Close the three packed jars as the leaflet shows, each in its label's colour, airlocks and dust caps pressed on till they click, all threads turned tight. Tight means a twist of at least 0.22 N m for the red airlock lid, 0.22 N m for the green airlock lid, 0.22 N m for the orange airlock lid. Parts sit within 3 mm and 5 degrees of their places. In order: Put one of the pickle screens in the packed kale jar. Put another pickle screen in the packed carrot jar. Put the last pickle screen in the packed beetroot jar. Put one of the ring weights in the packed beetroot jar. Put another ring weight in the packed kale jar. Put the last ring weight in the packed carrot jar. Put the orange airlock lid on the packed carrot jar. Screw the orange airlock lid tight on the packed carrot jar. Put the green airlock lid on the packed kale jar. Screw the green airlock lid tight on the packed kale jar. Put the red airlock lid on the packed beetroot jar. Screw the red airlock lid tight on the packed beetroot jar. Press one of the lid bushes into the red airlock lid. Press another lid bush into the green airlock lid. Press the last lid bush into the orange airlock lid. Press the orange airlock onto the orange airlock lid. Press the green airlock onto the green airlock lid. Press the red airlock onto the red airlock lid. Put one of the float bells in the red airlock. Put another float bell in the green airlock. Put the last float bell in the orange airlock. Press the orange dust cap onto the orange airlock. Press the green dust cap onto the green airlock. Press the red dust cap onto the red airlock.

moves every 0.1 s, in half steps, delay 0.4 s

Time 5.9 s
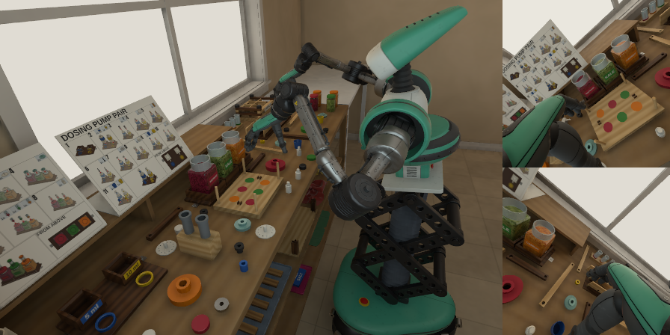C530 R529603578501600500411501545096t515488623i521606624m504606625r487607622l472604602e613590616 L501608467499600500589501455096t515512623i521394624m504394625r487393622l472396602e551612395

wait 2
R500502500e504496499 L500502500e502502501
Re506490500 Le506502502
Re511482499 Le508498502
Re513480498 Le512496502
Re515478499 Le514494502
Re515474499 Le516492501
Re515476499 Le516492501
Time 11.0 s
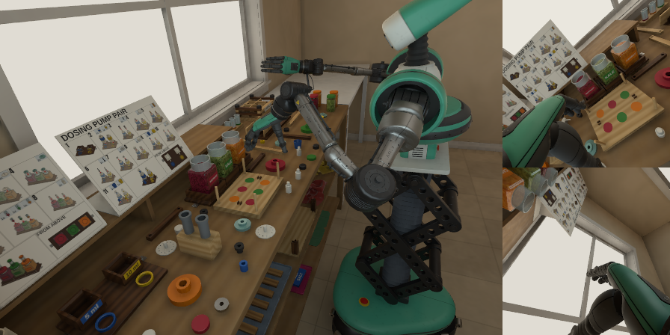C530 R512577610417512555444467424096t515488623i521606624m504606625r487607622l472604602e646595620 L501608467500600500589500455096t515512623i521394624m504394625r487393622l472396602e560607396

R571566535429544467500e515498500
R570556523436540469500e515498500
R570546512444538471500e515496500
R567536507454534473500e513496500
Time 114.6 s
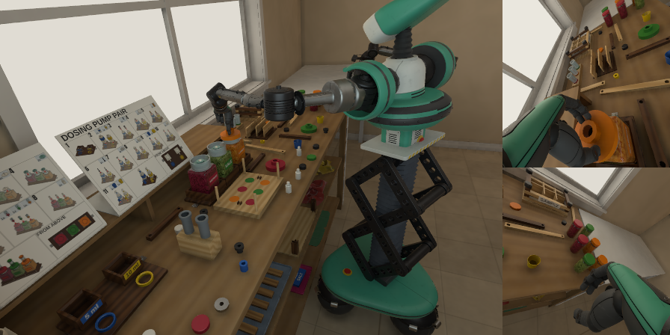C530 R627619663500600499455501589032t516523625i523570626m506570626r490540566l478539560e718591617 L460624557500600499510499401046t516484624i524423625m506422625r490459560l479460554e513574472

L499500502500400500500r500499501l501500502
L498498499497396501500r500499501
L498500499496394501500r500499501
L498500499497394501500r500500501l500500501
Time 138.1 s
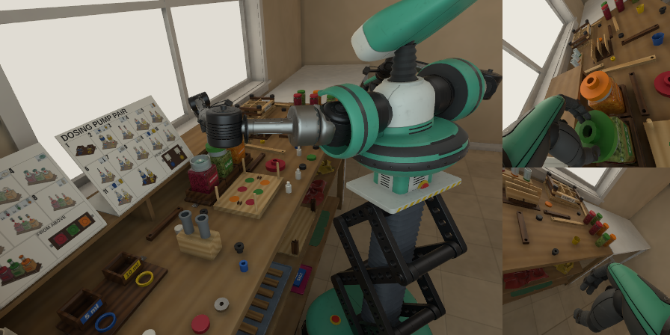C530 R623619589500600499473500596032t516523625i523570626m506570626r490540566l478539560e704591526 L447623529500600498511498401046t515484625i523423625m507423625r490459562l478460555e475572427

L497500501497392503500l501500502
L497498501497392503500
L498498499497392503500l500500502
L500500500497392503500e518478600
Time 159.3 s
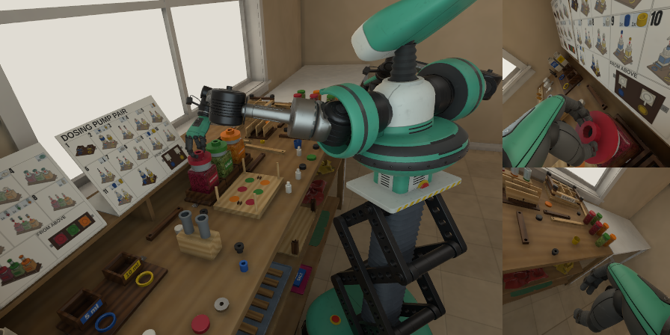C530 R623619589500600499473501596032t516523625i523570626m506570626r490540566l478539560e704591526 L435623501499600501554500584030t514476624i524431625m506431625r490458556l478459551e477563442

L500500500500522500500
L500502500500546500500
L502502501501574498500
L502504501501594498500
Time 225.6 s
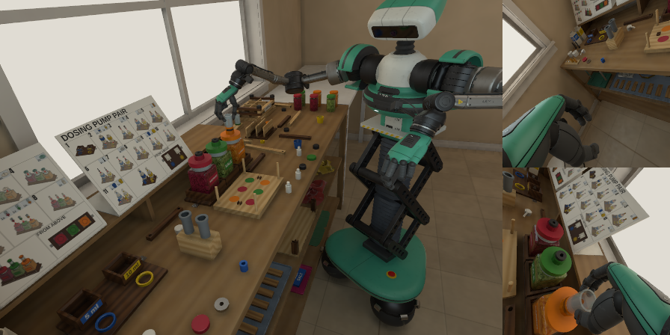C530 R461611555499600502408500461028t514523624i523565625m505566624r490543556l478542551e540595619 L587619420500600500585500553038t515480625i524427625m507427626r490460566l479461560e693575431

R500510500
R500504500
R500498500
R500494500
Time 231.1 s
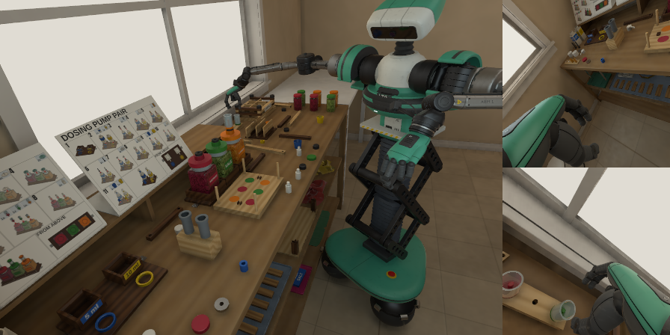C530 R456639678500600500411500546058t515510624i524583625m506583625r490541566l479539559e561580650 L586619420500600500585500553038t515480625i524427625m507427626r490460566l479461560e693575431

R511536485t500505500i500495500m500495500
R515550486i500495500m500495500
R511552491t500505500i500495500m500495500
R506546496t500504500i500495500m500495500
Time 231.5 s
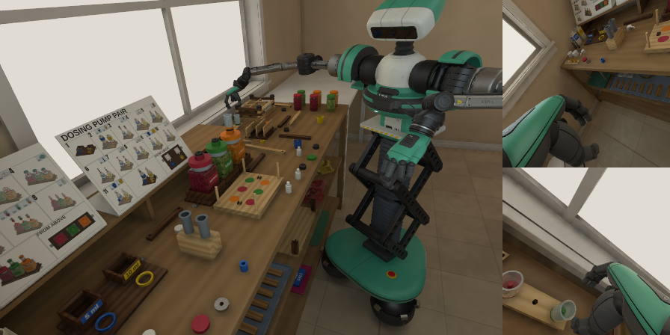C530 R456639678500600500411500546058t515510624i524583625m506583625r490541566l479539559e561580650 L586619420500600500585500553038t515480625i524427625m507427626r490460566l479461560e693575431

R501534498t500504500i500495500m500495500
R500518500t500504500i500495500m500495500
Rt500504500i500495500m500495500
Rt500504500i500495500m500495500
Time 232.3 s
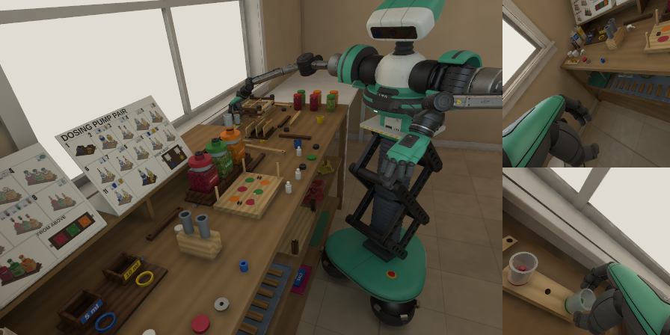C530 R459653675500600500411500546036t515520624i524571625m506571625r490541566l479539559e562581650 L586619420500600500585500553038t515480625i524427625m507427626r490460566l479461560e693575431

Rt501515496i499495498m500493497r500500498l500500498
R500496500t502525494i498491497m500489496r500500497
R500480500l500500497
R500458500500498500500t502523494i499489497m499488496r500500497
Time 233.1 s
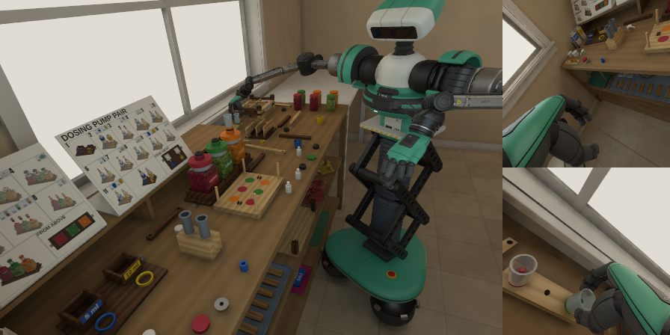C530 R459650675500600500411500546028t515524624i524567625m507568625r490540564l479539557e562581651 L586619420500600500585500553038t515480625i524427625m507427626r490460566l479461560e693575431

R498398466500488500500m500487495l500500498
R498406449498488499500t502525492r500501497l500500498
R497420432498488499500
R495434418500486500500
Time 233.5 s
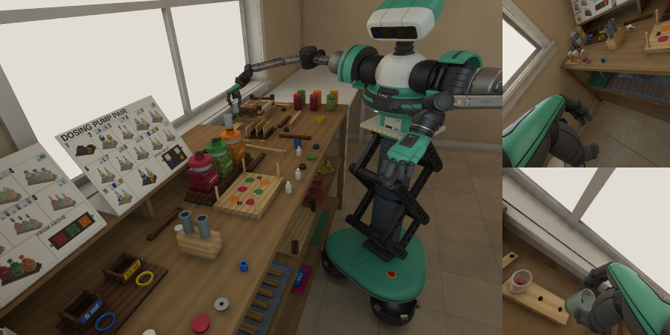C530 R459632674500600500409500542028t515524624i524567625m506567625r490540560l479540554e564573652 L586619420500600500585500553038t515480625i524427625m507427626r490460566l479461560e693575431

R493450405500486500500i498488496r499501499l500501499e489518496
R491464398498486499500
R490474394498484499500
R492480394500484500500r500501499
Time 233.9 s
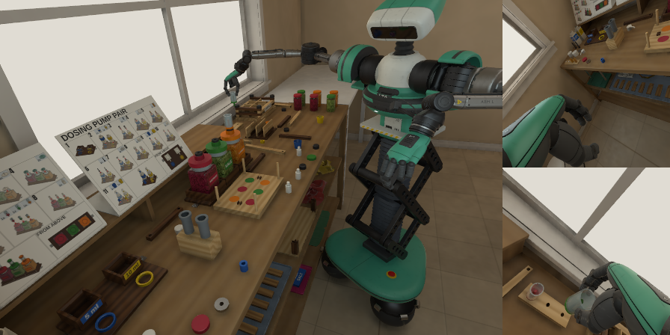C530 R458613662500600500406500534028t515524624i524567625m506567625r490541557l479540552e566569653 L586619420500600500585500553038t515480625i524427625m507427626r490460566l479461560e693575431

R492482394500484500500
R492482394500482500500
R492480394498482499500
R493480393498484499500
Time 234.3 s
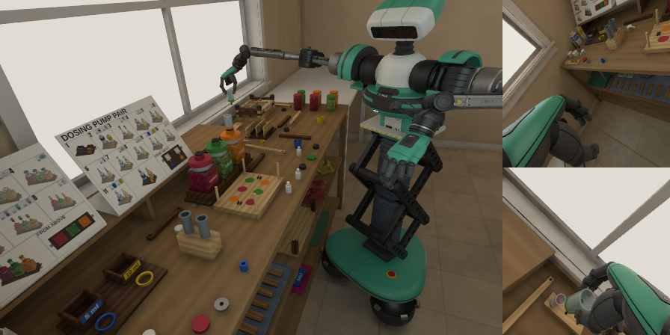C530 R456605641500600500403500524028t515524624i524566625m506567625r490542557l478541551e563574652 L586619420500600500585500553038t515480625i524427625m507427626r490460566l479461560e693575431

R493482393501484498500
R493482393501482498500
R492480394500484500500
R492480394500484500500
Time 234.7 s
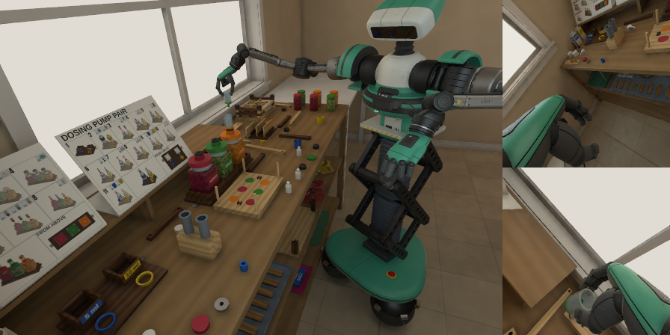C530 R455601619499600499401500512028t515524624i524566625m506567625r490543556l478542551e555584644 L586619420500600500585500553038t515480625i524427625m507427626r490460566l479461560e693575431

R492480394500484500500
R492480394500484500500
R492480394499486502500
R493480393499486502500
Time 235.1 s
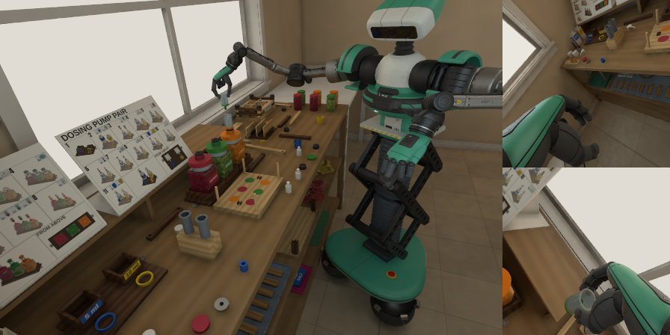C530 R453597597500600500400500500028t515524624i524566625m506567625r490543556l478542551e546589632 L586619420500600500585500553038t515480625i524427625m507427626r490460566l479461560e692575431

R493478393500488500500
R492478394500488500500e480474426
R492480394499490502500e482470425
R492484394497490501500e489472425
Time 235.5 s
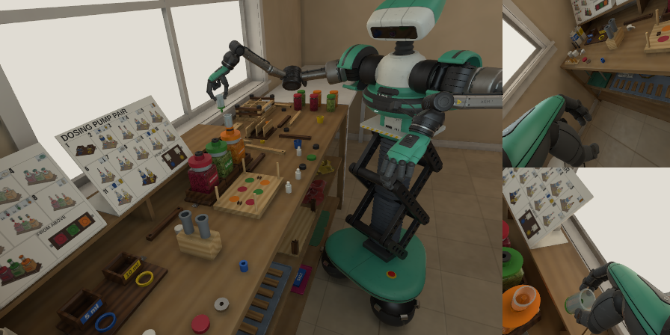C530 R452593574500600500401500489028t515524624i524566625m506567625r490543556l478542551e538589617 L586619420500600500585500553038t515480625i524427625m507427626r490460566l479461560e693575431

R493494393497492501500
R491506396
R493524410500498500500
R494540433
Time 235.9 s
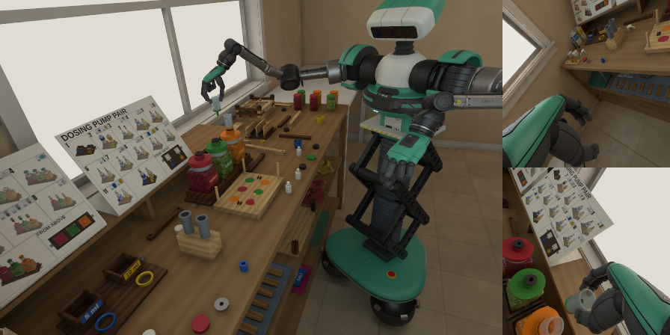C530 R450588552500600500402500481028t515524624i524566625m506567625r490543556l478542551e534584602 L586619420500600500585500553038t515480625i524427625m507427626r490460566l479461560e693575431

R495548463
R499544485499500502500
R499528496
hold
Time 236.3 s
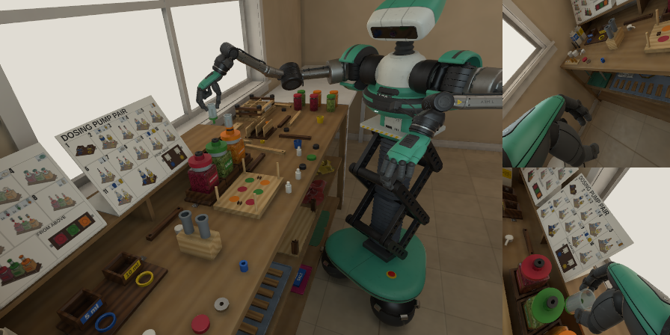C530 R449591532501600500403501477028t515524624i524566625m506567625r490543556l478542551e534580585 L586619419500600500585500553038t515480625i524427625m507427626r490460566l479461560e693575431

hold
hold
hold
R501514496502500501500
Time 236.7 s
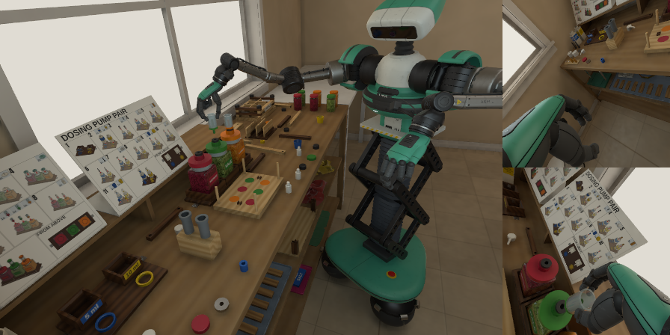C530 R448599528500600500403500477028t515524624i524566625m506567625r490543556l478542551e534583583 L586619420500600500585500553038t515480625i524427625m507427626r490460566l479461560e693575431

R502526492
R502530492502500501500
R501522496
R500518500
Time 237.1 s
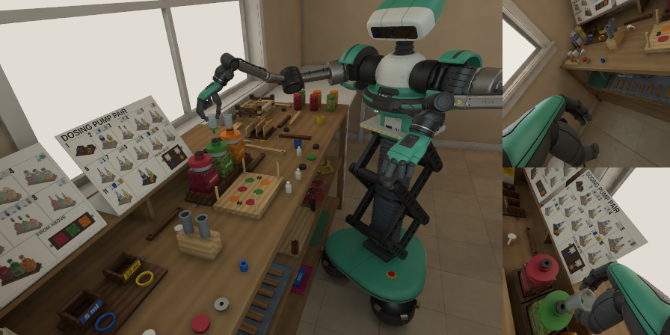C530 R449599528500600500403500477028t515524624i524566625m506567625r490543556l478542551e534583583 L586619420500600500585500553038t515480625i524427625m507427626r490460566l479461560e693575431

R500516500
R500518500
R500518500
R500516500
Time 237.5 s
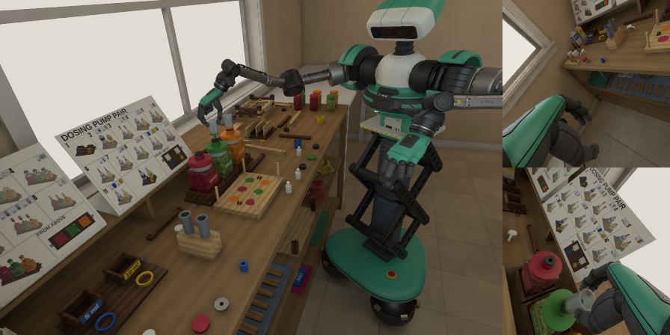C530 R449605527499600501403500477028t515524624i524566625m506567625r490543556l478542551e534586583 L586619420500600500585500553038t515480625i524427625m507427626r490460566l479461560e693575431

R500514500
hold
hold
hold
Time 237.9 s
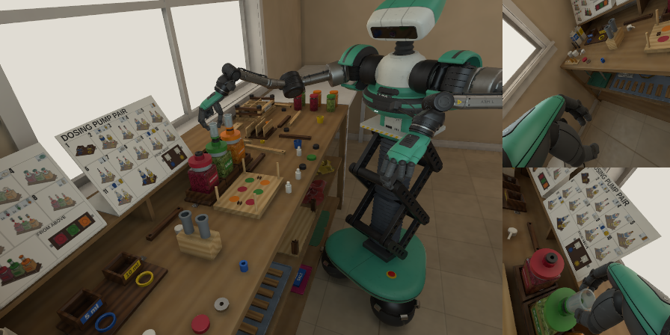C530 R449608527499600501403500477028t515524624i524566625m506567625r490543556l478542551e534589584 L586619420500600500585500553038t515480625i524427625m507427626r490460566l479461560e693575431

R500504500
R500510500t503525493i498487496
R502514501
R499518502
R499522502
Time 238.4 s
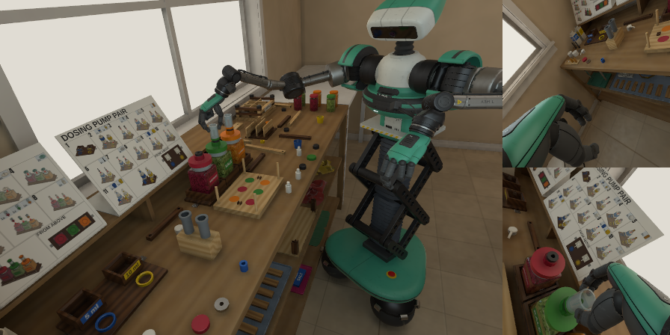C530 R449610527499600501403500477028t515524624i524566625m506567625r490543556l478542551e535590584 L586619420500600500585500553038t515480625i524427625m507427626r490460566l479461560e693575431

R499524502
R499526502
R497528501
hold
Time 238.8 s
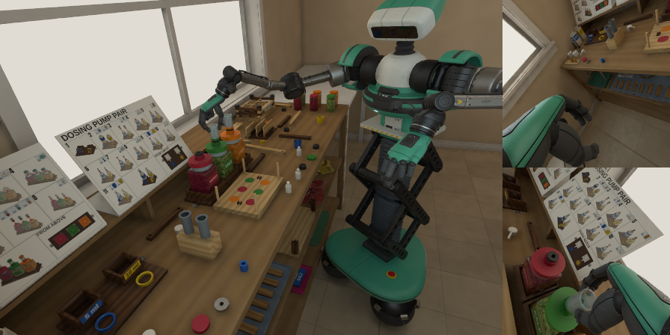C530 R449610527498600500403499477028t515524624i524566625m506567625r490543556l478542551e535590584 L587619420500600500585500553038t515480625i524427625m507427626r490460566l479461560e693575431

Ri498489497
R499520502
R499512502
R499506502
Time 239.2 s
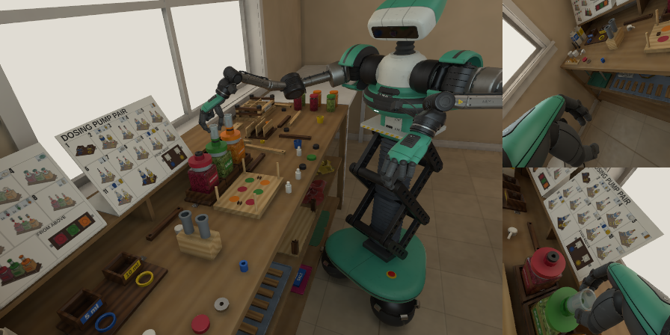C530 R449611527498600500403498477027t514524624i524566625m506567625r490543556l478542551e535591585 L587619420500600500585500553038t515480625i524427625m507427626r490460566l479461560e693575431

R500500500
R502496501
R502494501
hold
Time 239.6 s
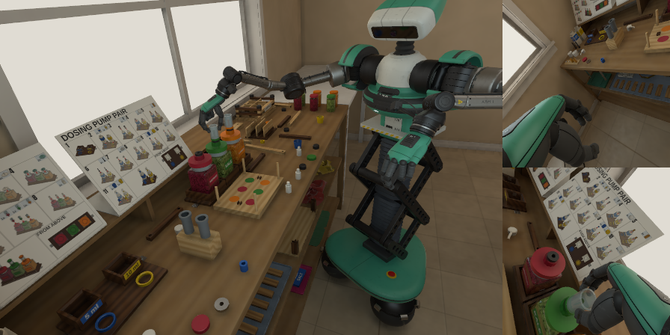C530 R449611527498600500403499477028t515524624i524566625m506567625r490543556l478542551e535591584 L587619420500600500585500553038t515480625i524427625m507427626r490460566l479461560e693575431

hold
R502494501
hold
hold
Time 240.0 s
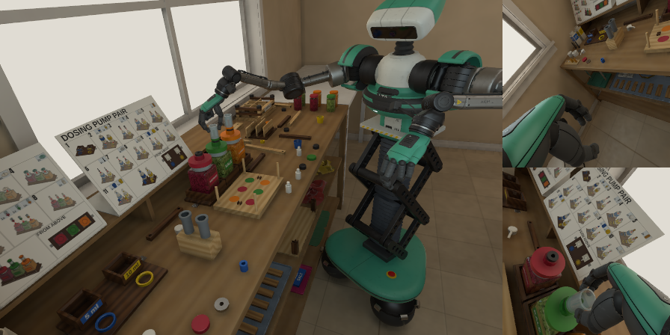C530 R449610527500600501403500477028t515524624i524567625m506567625r490543556l478542551e535590584 L586619420500600500585500553038t515480625i524427625m507427626r490460566l479461560e693575431

R502496501t501513497i499494499m500493498
R501498503t500501500i500500501m500499500
Rt500499500i500501500m500501500
Rt500499500i500501500m500502500
Rt500498499i500502499m500502499
Rt500498499i500502499m500502499
Rt500493500i499509500m500507500r500500503l500499502
Rt500495500i499508500m500507500r500499504l500498505
Rr500498507l500499504
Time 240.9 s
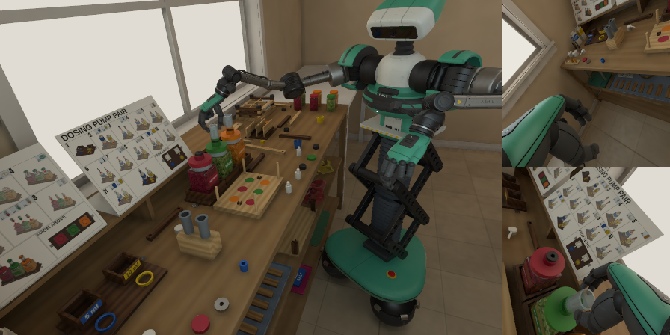C530 R449610527499600501403500477032t515522624i524569626m506570626r490543556l478542551e535590584 L586619420500600500585500553038t515480625i524427625m507427626r490460566l479461560e693575431

Rt500499500i500501500
R500488500t500496500i500504500m500504500r500500503l500500502
R500470500t500494500i500506500m500506500r500500502
R506452513r500500502
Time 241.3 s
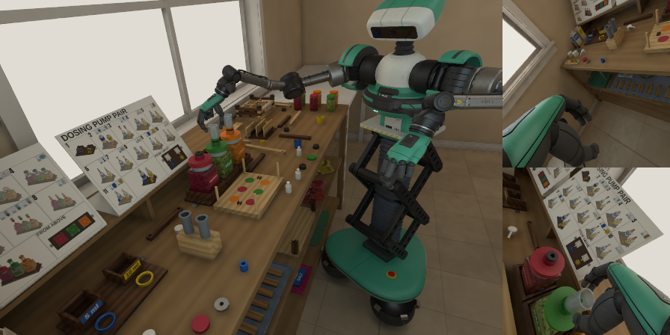C530 R449610527499600501403500477045t515516624i524577625m506577625r490542559l478540554e535590584 L586619420500600500585500553038t515480625i524427625m507427626r490460566l479461560e693575431

R516446537500502500500r500500502l501500502e495486534
R525452567r500500502
R532470590500502500500
R536486604l500499501
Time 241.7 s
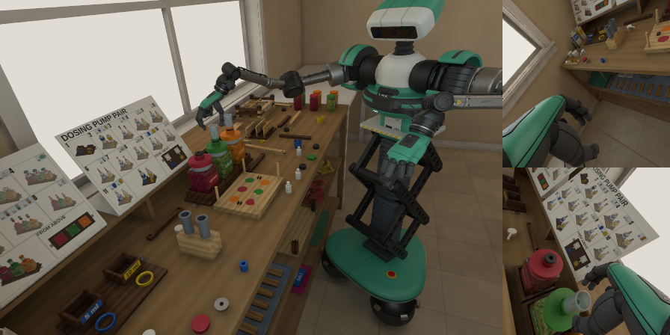C530 R449606527499600501403500477054t515512624i524582625m506582625r490541564l478540557e534588584 L586619420500600500585500553038t515480625i524427625m507427626r490460566l479461560e693575431

R538494609501504498500
R536500608
R533504607501504498500
R526508609501504498500
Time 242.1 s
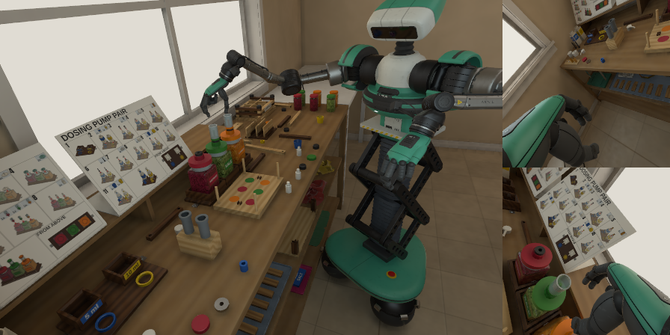C530 R454598542498600501402499479058t515510624i524583625m506583625r490541566l479540559e534589595 L586619420500600500585500553038t515480625i524427625m507427626r490460566l479461560e693575431

R519512611501504498500
R510516612501504498500
R502520612501504498500e547480582
R496522610499504497500e547474574
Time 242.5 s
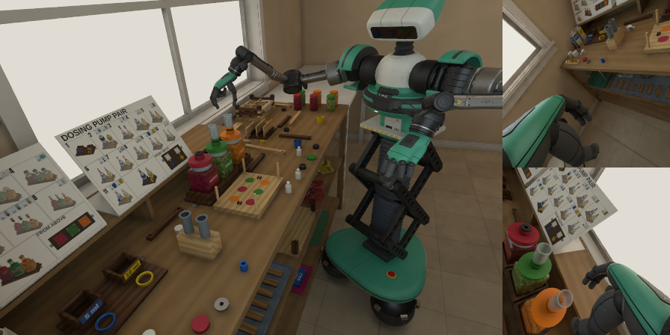C530 R461598564498600501402499481058t515510624i524583625m506583625r490541566l478539559e538593616 L586619420500600500585500553038t515480625i524427625m507427626r490460566l479461560e693575431

R492524609498504499500
R487528605500504500500
R481530605500504500500
R477532604500504500500
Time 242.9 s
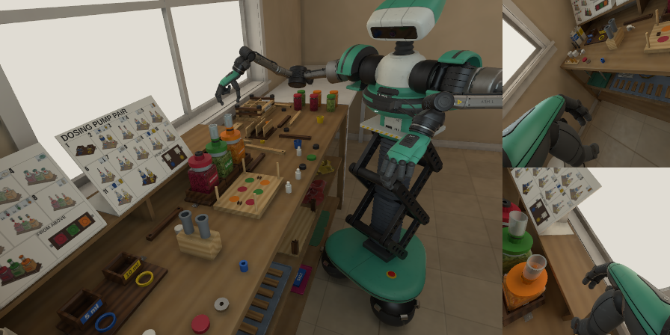C530 R462602587499600501401500484058t515510624i524583625m506583625r490541566l478539559e547592634 L586619420500600500585500553038t515480625i524427625m507427626r490460566l479461560e693575431

R475532603500504500500
R474536601500504500500
R474540601500504500500
R475548597
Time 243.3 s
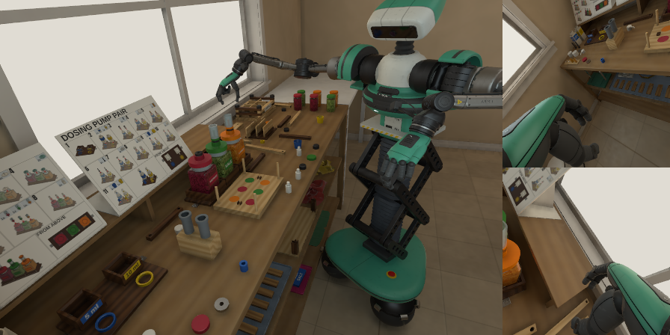C530 R459608610500600500401500487058t515510624i524583625m506583625r490541566l478539559e556585646 L586619420500600500585500553038t515480625i524427625m507427626r490460566l479461560e693575431

R476558589502502501500
R480570574502502501500
R487576555
R491570535
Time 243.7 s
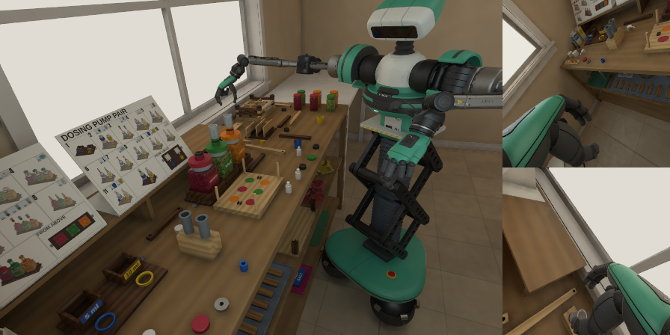C530 R454616631500600499401500490058t515510624i524583625m506583625r490541566l478539559e560581649 L586619420500600500585500553038t515480625i524427625m507427626r490460566l479461560e693575431

R494560517
R498540508
R499518502
R500502500
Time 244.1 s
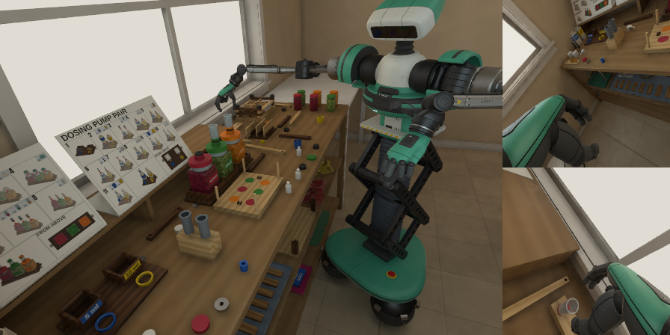C530 R450631645500600500400500491058t515510624i524583625m506583625r490541566l478539559e558587647 L586619420500600500585500553038t515480625i524427625m507427626r490460566l479461560e693575431

hold
hold
hold
R494518504t500504500i500497500m500497500
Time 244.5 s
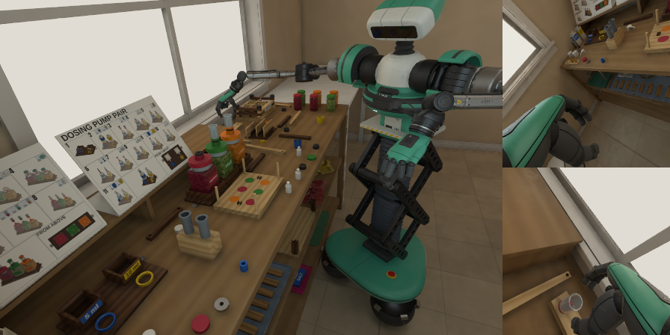C530 R449638647500600500400500491058t515510624i524583625m506583625r490541566l478539559e557590645 L586619420500600500585500553038t515480625i524427625m507427626r490460566l479461560e693575431

R489538509t500506500i500495500m500495500
R487554506i500495500
R491556503t500505500i500495500m500495500
R497548503t500504500i500495500m500495500
R499534502i500495500m500495500
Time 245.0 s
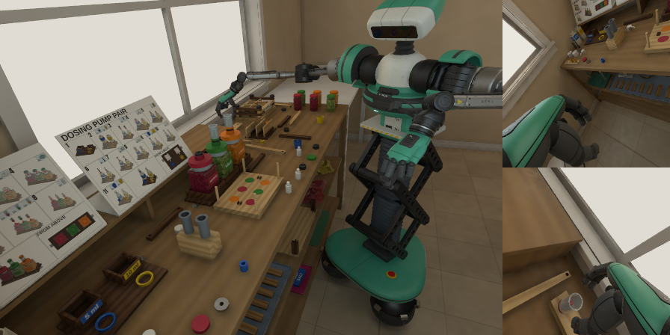C530 R449640647500600500400500491055t515512624i523582625m506582625r490541566l478539559e557591645 L586619420500600500585500553038t515480625i524427625m507427626r490460566l479461560e693575431

R500518500t500503500i500495500m500495500
Rt500503500i500495500m500495500
Rt500503500i500495500m500495500
Rt500503500i500495500m500495500
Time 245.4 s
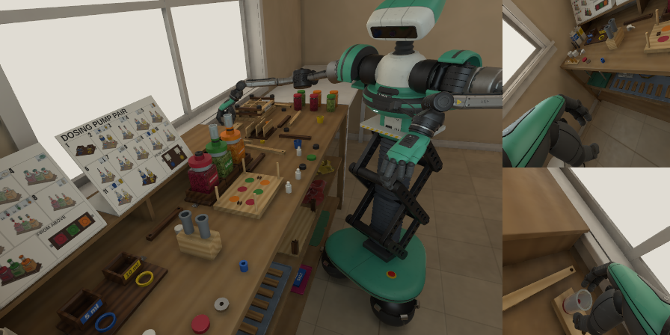C530 R447651648500600500400500491041t515518624i523575625m506575625r490541566l478539559e554597640 L586619420500600500585500553038t515480625i524427625m507427626r490460566l479461560e693575431

Rt500504500i500495500m500495500
Rt500500501i500495500m500495500
Rt500504499i500498499m500498499
Rt501514497i499495498m500495497r500500498l501501498
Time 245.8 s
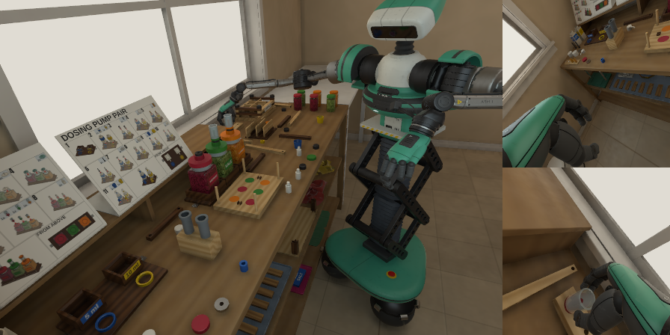C530 R447652648500600500400500491033t515521624i523569625m506569625r490541566l478539559e554598640 L586619420500600500585500553038t515480625i524427625m507427626r490460566l479461560e693575431

R502498501t502525493i499491497m500491496r500500497
R500482500t502526493i498489497m500489496l501501497
R500462500i498487497m500488496r500500497
R500436500r500500497l500500498
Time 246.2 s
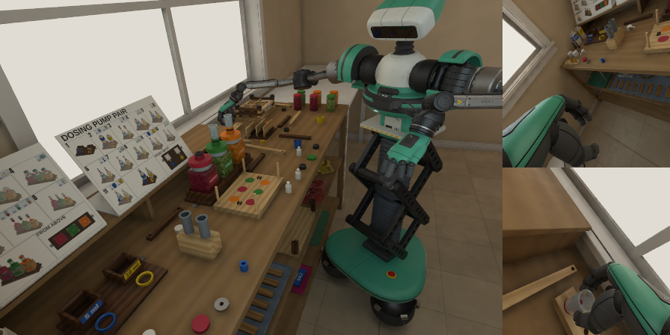C530 R447652648500600500400500491031t515521624i524567625m506567625r490541566l478539559e554598640 L586619420500600500585500553038t515480625i524427625m507427626r490460566l479461560e693575431

R503416499499498497500r500500497l500500498
R502402494499496497500r500500497l500500498
R502398486500494500500
R504402470500492500500r500501497l500501498
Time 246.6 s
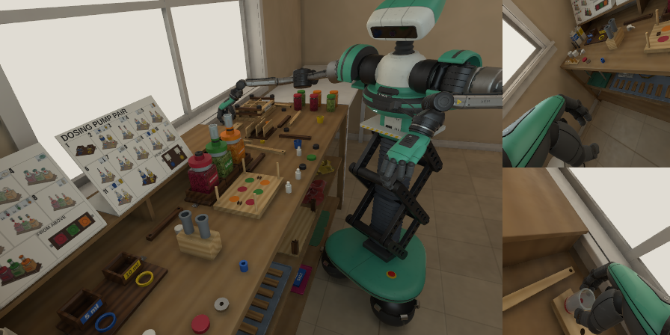C530 R447647648500600500400500491028t515524624i523567625m506567625r490541563l479540556e554596640 L586619420500600500585500553038t515480625i524427625m507427626r490460566l479461560e693575431

R507410454500492500500
R507424433498492499500
R509438419500492500500r500501498l500501498e494490498
R509454406500490500500e493494496
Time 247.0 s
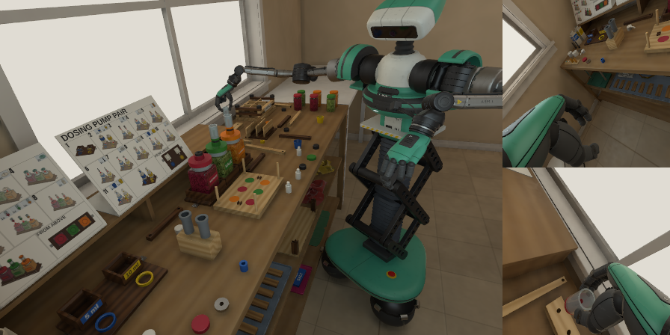C530 R447627646500600500401500488028t515523624i523567625m506566625r490541560l479540554e554591642 L586619420500600500585500553038t515480625i524427625m507427626r490460566l479461560e693575431

R511468401501490498500
R512480397499490497500
R510486396498490499500
R510490396498492499500
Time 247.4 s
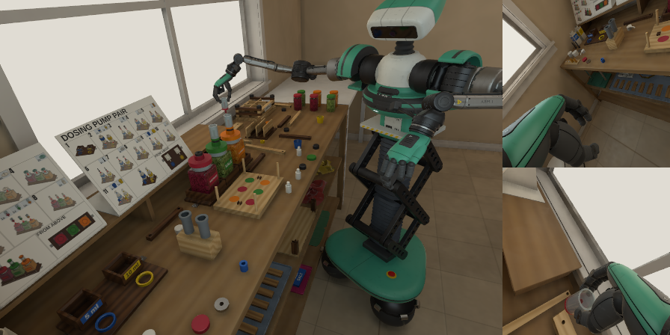C530 R449612631500600500402500482028t515523624i523567625m506566625r490542557l478541552e553587642 L586619420500600500585500553038t515480625i524427625m507427626r490460566l479461560e693575431

R512490397498492499500
R512488397500494500500
R512488399500494500500
R510490404
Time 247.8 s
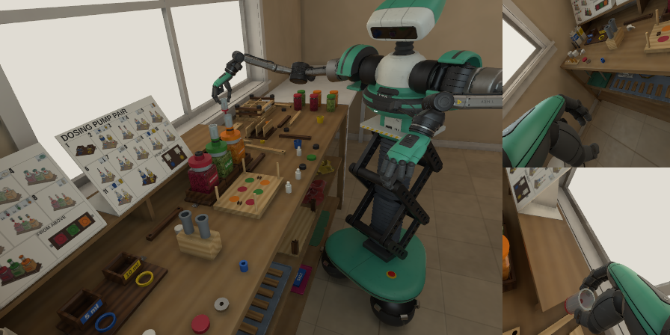C530 R452608607501600500403501474028t515523624i523567625m506566625r490542556l478542551e549590637 L586619420500600500585500553038t515480625i524427625m507427626r490460566l479461560e693575431

R508490416498498499500
R507492433
R505494451
R504498474
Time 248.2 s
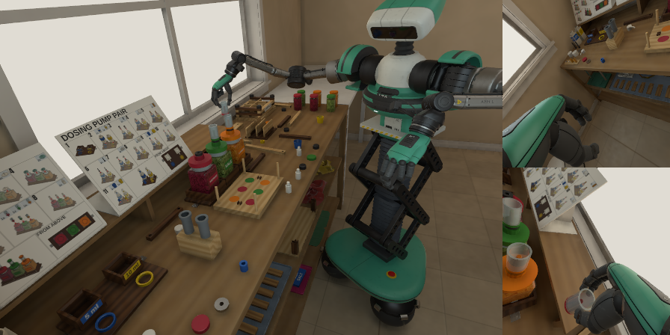C530 R454606588501600500404501470028t515523624i523567625m506566625r490542556l478542551e546592632 L586619420500600500585500553038t515480625i524427625m507427626r490460566l479461560e693575431

R503498490
hold
hold
hold
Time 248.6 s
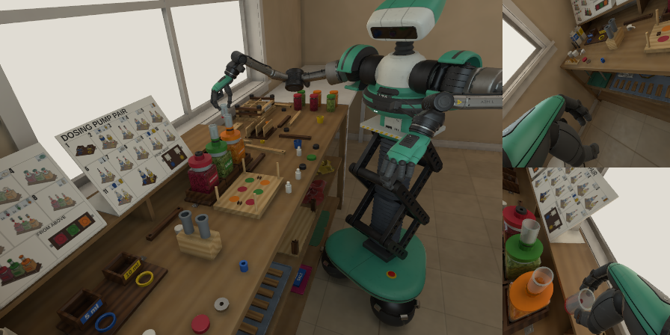C530 R455604575501600500405501470028t515523624i523567625m506566625r490542556l478542551e542593624 L586619420500600500585500553038t515480625i524427625m507427626r490460566l479461560e693575431

B504503497
B510509491
B518516484
R497500491 B524522479
B530527474
